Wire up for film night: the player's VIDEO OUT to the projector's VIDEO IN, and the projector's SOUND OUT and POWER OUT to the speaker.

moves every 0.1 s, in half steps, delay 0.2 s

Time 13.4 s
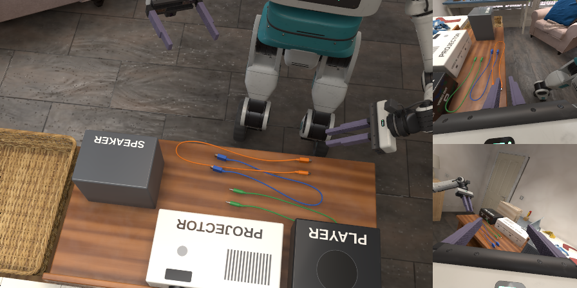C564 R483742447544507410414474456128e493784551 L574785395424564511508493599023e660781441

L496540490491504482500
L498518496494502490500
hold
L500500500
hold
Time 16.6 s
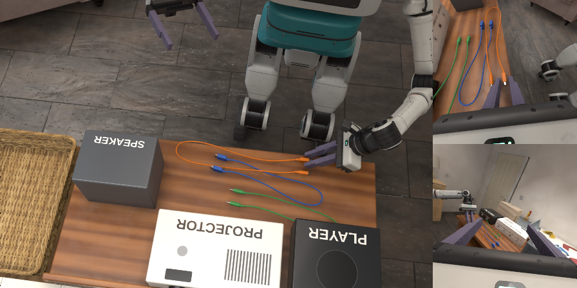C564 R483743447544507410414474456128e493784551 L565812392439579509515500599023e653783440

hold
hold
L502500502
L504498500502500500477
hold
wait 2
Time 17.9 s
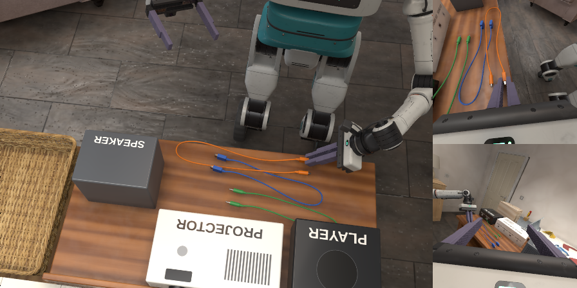C564 R483742447544507410414474456128e493784551 L565812392439579510515500599010e653783439

R473516429520492493460 L462450506488508505500
R466522418526492491500 L445442509479514511500
R462528424528490491460 L431444513475518515500
R459530436530490491460 L419450516473520515500e458504490
R460534450530492491463 L409456518473518515500e448506494
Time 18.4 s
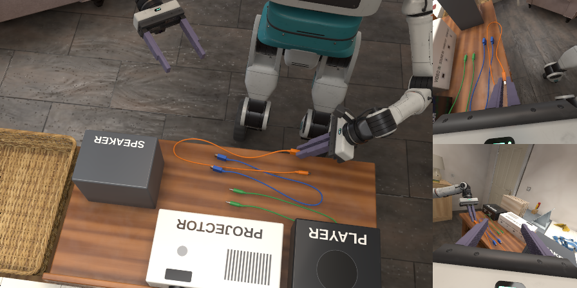C564 R477747430551520417417487446083e471777545 L555800394435576505522512597010e650782436

R462536462530492491500 L405464520473518515500e446504493
R465536474528490491500 L401470521473516515500e446504495
R469536485528490491500 L401474521475516515500e444502497
R470536491528492491500 L401478523475516515500e442500499
R474536497526492491500 L399482523475516513500e442498499
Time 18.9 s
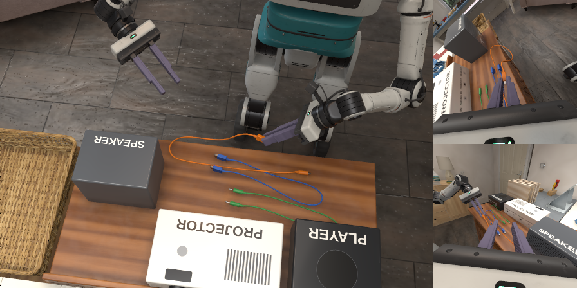C564 R467756419562537431423511437039e450761532 L529790399426568499535540585010e636782434

R480536501526490493500 L399484523475516513500e440496501
R484536503526490493500 L399486523475516515500e442494503
R488534505528490491500 L399486523475516515500e442492505
R492534506528490491500 L401486523473518515500e442490505
R498534506528490491500 L405484522473518515500
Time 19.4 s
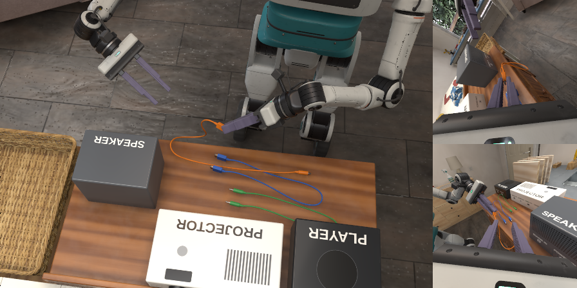C564 R462767419572548449432535436039e440746523 L501785406418557497541563566010e620781433

R506534502528490491500 L413482520473516515500
R512526499524492493500 L431484515477514513500
R514516497518494497500 L453488510484510509500
R510508498510496498500 L478492505
L494498500498502502500
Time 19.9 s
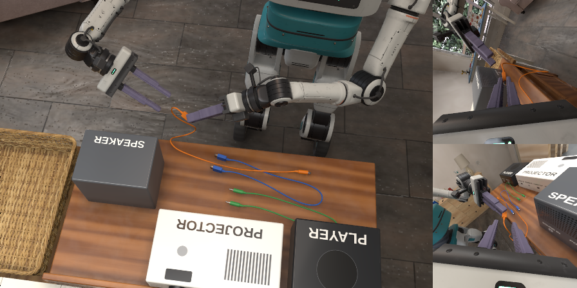C564 R462775419580552469441555441039e439745510 L477781411411546498541581542010e605777433

L500500500
hold
hold
R514510493
R531518483502502502500
R537524482
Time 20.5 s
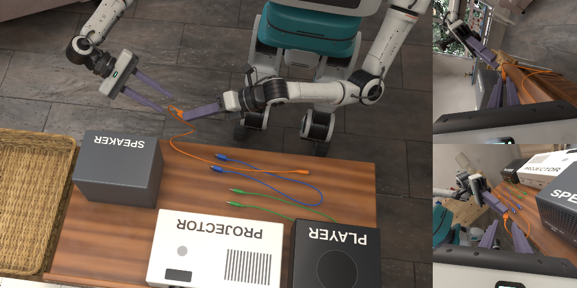C564 R463775419580553471442557442039e439747507 L476780411411545498540582540010e604776433

R537524484
R531522489
R520514493
R510506496
hold
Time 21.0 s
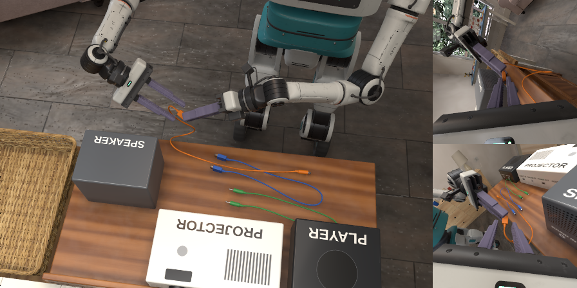C564 R472781415579554471441557443039e440750506 L476780411411545498540582540010e604776433

hold
R500498500500500500461
hold
hold
hold
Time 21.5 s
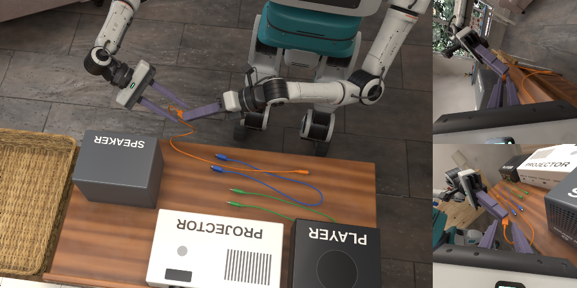C564 R474782415579554471441557443039e441751506 L476780411411545498540582540010e604776433

hold
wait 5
L500500500500500500513
hold
hold
hold
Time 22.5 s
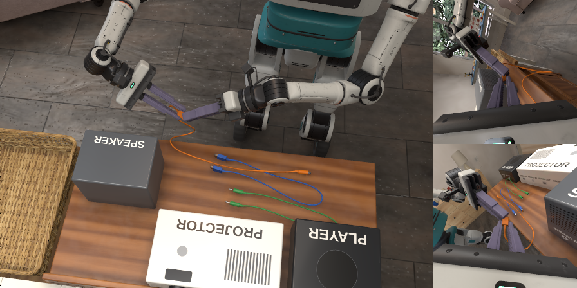C564 R474782415579554471441557443016e441751506 L476780411411545498540582540010e604776433

hold
hold
L516492501
L542480500
R502498502500506504500 L556478497e540514496
R506496508498512508500 L556484493
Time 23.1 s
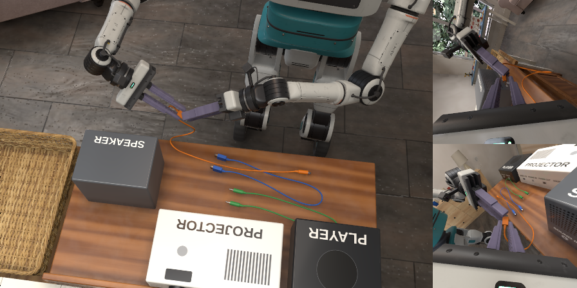C564 R474782415579554471441557443016e441751506 L477779412411545498540582540023e605776433

R512494507495518512500 L563494485506496496500
R518494497493524516500 L577502476516490491500
R525500481493526518500 L592506470523488487500
R528508465495526518500 L598510465525486485500e555500491
R528512453495526518500 L600514461527484483500e552500492
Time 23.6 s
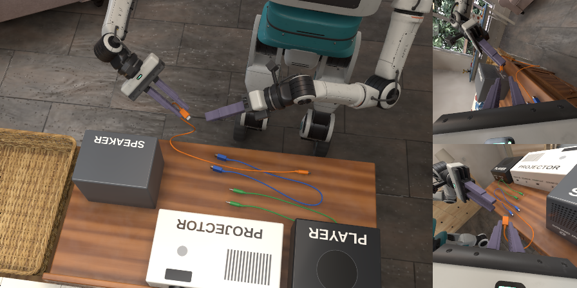C564 R476781415569559459428549451016e438740518 L495776408412548497541578546023e617779431

R527514445493526516500 L600518461527484483500e555496491
R527518439493524516500 L600518461525484483500e557492491
R525522433493522516500 L600520461525486483500e554490493
R523526427493524516500 L600522459525486485500
R524530423493524516500 L598522459525484485500
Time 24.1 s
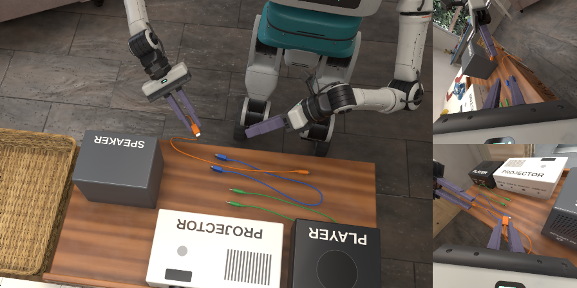C564 R484785403547567442412534468016e438741516 L523780398421561498543558569023e634778429

R522530423495524518500 L598522461525486485500
R518534423495524518500 L598522459525486485500e542484496
R516538421493526518500 L598522459525484483500e538482496
R514544421493526518500 L598522461525484483500e536478494
R510546422495526518500 L598520461525484483500e534476492
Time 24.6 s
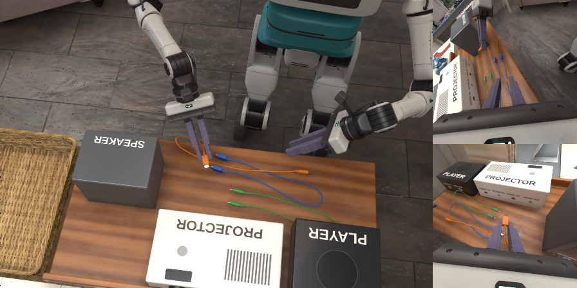C564 R491793382523568430403518486016e446760497 L551786387430571503538534586023e648775428

R505548426495528518500 L596520462527484483500e529474487
R503544440495524516500 L584516470525486483500e521474487
R502536458497516512500e532508461 L563510479519488487500
R497528478500508508500e501484472 L537506486512492491500
R494514492e493486488 L514504495
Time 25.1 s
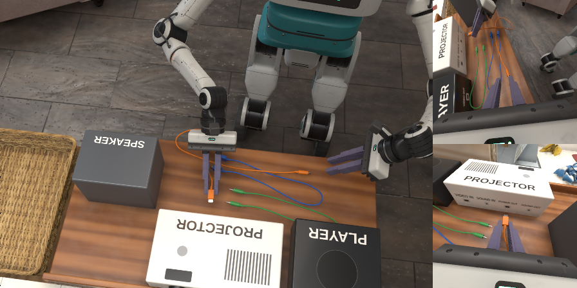C564 R494804361495565424400503509016e464774478 L577791377440579512527506596023e657768426

Re496494498
hold
hold
hold
hold
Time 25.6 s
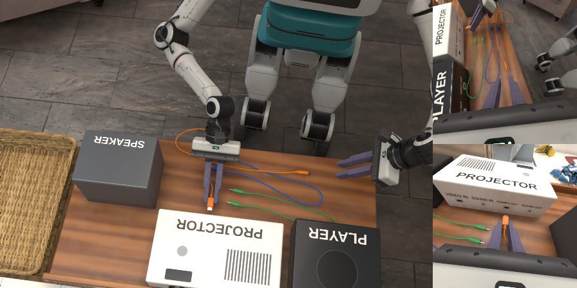C564 R494807358490565424401500513016e464772475 L582792376443581514524499597023e658766425

L500500498
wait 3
R500500498
R500500492
R498500490498500498500
R498500490
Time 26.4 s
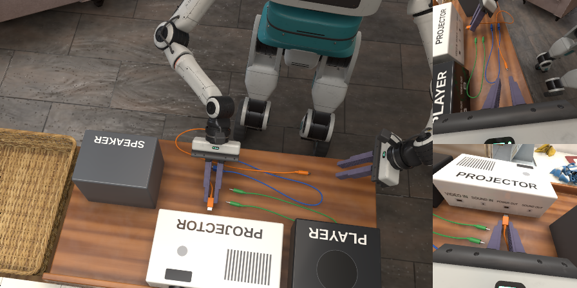C564 R494808358490565424401500513016e464772474 L582792375443581514524499597023e658766424

R498500490
R501498488
R498500490
R498500490
R498500490
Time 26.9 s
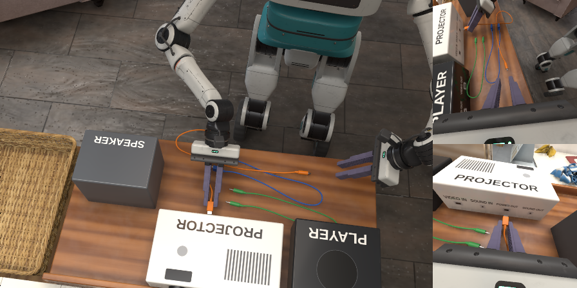C564 R494807355491564424401501513016e465772473 L582792375443581514524500597023e657766424

R498500490
R498500490
R498498490
R498500490
R498500490
